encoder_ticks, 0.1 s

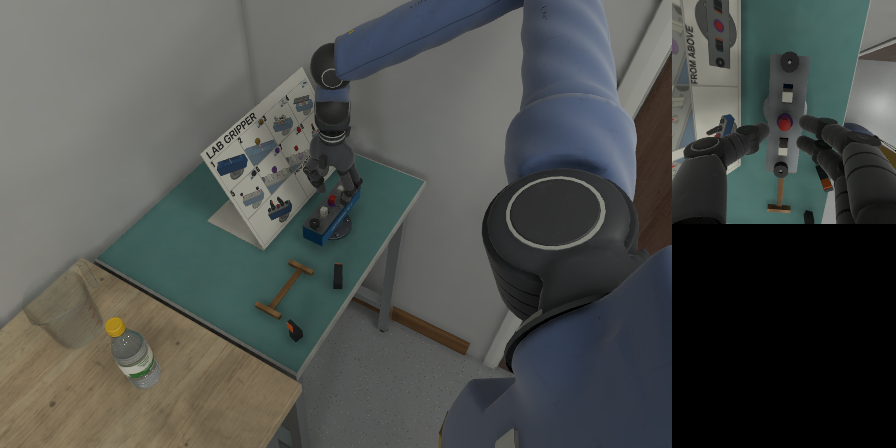R joints 67 111 -99 108 -58 -3 -62, 274 -842 136, 1 -3 -100, -84 54 -2, 36, tips 0 -30 176, 15 29 178, -15 28 178. Torso joints 917. Base. Camera 313 60 1071, -4 -65 -76, -100 5 0
2814,3315,922,3281,1384,2011,1347,36,0,-30,176,15,29,178,-15,28,178,917,0,0,2048

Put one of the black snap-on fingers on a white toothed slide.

2800,3345,935,3391,1403,1880,1370,37,0,-30,176,15,29,178,-15,29,178,917,0,0,2048
